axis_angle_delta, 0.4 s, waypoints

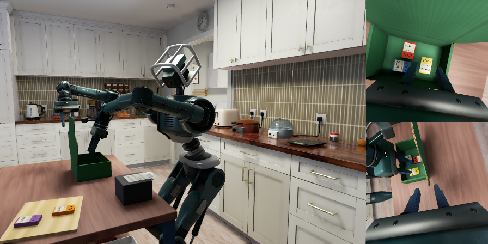R 585 -165 218, -1 47 -88, 100 0 -1, 35. L 504 -36 96, 37 -2 -93, -1 -100 1, 47. Base. Camera 717 1204 364, -50 -86 -11, -86 51 0

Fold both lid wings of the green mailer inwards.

right position: 0.4 0.7 0.0; rotation: 0.47 -0.81 -0.34 0.2
left position: 1.3 5.4 6.1; rotation: -0.02 0.08 -1.00 21.2; gripper: 3.5
base: 0.0 0.0 0.0
